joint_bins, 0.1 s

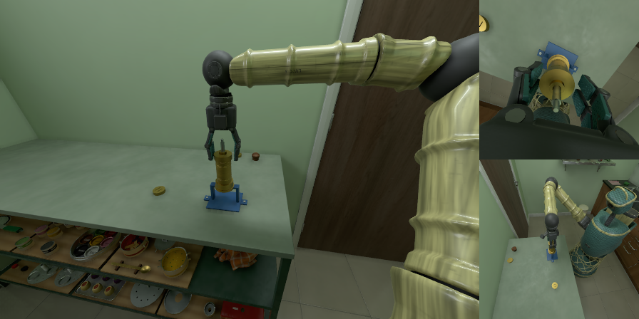R joints 145 40 62 111 131 87 80, 590 -131 199, 0 0 -100, -34 -94 0, 66. Torso joints 394. Base. Head -19 28. Camera 137 -31 421, 84 -28 -47, -32 -95 0

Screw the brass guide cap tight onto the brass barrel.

125 129 133 128 126 131 93 151 127 128 128 128 128 128
